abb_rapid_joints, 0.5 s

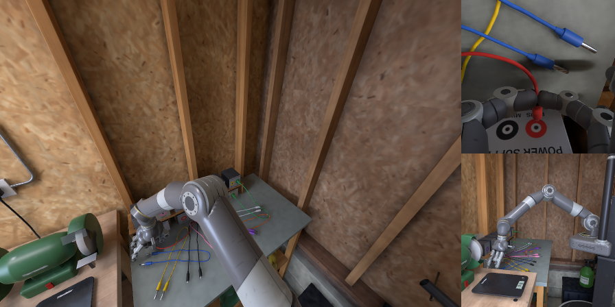R joints -31 53 23 81 -37 49 -66, 533 492 43, 8 12 -99, -41 91 8, 0, tips 0 -13 157, 30 95 177, 0 9 159, -30 95 176. Torso joints 752. Base. Camera 30 148 846, 86 -9 -49, -11 -99 0
MoveAbsJ [-30.6,53.1,22.8,81.5,-37.2,48.7,-65.9], vmax, fine, tool0;
g_MoveTo 0.0;
Set_thumb [0.0,-13.1,157.4];
Set_index [30.3,94.8,176.5];
Set_middle [0.0,8.8,159.1];
Set_ring [-30.3,95.5,175.9];
Set_torso [751.5];
Set_base [0.0,0.0,0.0];

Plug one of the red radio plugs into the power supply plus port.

MoveAbsJ [-30.6,53.7,22.7,80.8,-37.3,48.1,-65.9], vmax, fine, tool0;
g_MoveTo 0.5;
Set_thumb [0.0,-2.0,150.8];
Set_index [30.3,94.7,176.6];
Set_middle [0.0,-10.0,147.0];
Set_ring [-30.3,95.4,176.0];
